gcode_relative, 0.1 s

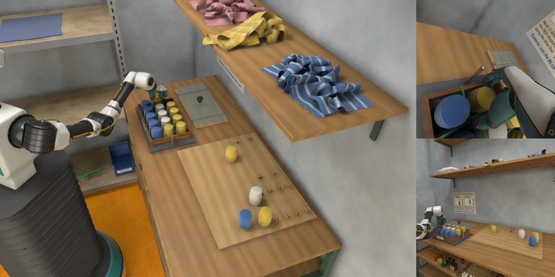R 724 -211 70, 1 0 -100, 100 -2 1, 76, tips 15 1 124, 24 92 126, 6 92 125, -10 40 65, -21 39 59. Base. Camera -551 -1086 1116, 69 31 -65, 41 -91 0

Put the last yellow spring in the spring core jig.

G91 G1 X-0.9 Y-0.1 Z10.1 A0.0 B0.0 C0.0 S76.5
